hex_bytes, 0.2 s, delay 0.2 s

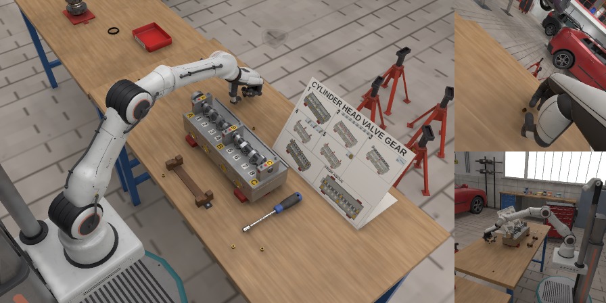R 56 1163 1278, 0 100 -1, 69 0 72, 6, tips 24 47 155, 25 86 157, 9 62 105, -14 57 94, -30 56 85. Base. Camera 1178, 0 76 65, 100 0 0

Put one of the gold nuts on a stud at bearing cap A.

800800800800800800F46800800800800800800800800800800800800800800800800800800
